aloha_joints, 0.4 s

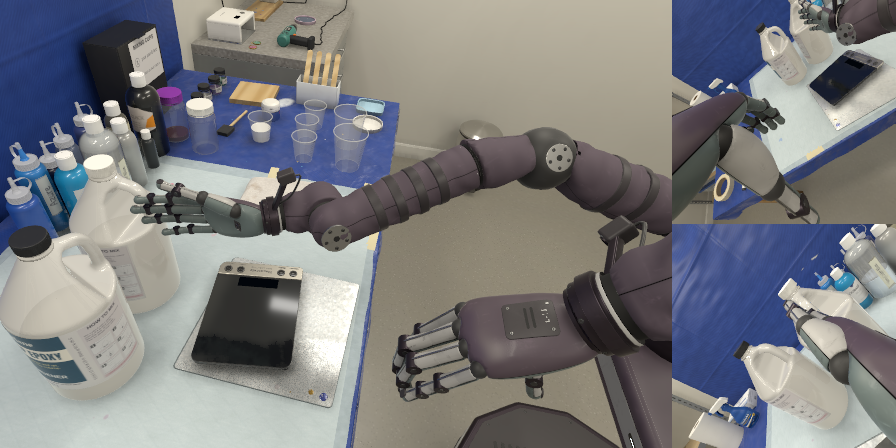R joints -5 68 17 53 -24 -17 78, 940 35 252, 48 88 -5, 87 -48 -6, 31, tips 61 118 82, 27 159 110, 5 170 117, -18 161 110, -42 136 96. L joints -15 -5 6 125 -48 39 47, 521 183 308, 0 0 -100, -100 0 0, 114, tips 15 24 137, 21 -109 141, 4 -109 141, -13 -110 136, -28 -111 118. Torso joints 513. Camera 657 428 713, 8 -74 -67, -98 -17 8
[-0.266, -0.080, 0.099, 2.175, -0.835, 0.676, 0.819, 1.00, 0.015, 0.024, 0.137, 0.021, -0.109, 0.141, 0.004, -0.109, 0.141, -0.013, -0.110, 0.136, -0.028, -0.111, 0.118, -0.079, 1.195, 0.295, 0.918, -0.422, -0.297, 1.361, 0.27, 0.061, 0.118, 0.082, 0.027, 0.159, 0.110, 0.005, 0.170, 0.117, -0.018, 0.161, 0.110, -0.042, 0.136, 0.096, 0.513]

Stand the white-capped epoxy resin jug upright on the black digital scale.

[-0.265, -0.081, 0.099, 2.175, -0.835, 0.676, 0.820, 1.00, 0.015, 0.024, 0.137, 0.021, -0.109, 0.141, 0.004, -0.109, 0.141, -0.013, -0.110, 0.136, -0.028, -0.111, 0.118, -0.056, 1.143, 0.271, 0.993, -0.374, -0.332, 1.337, 0.30, 0.062, 0.119, 0.083, 0.027, 0.159, 0.110, 0.004, 0.176, 0.109, -0.018, 0.162, 0.109, -0.042, 0.136, 0.096, 0.513]
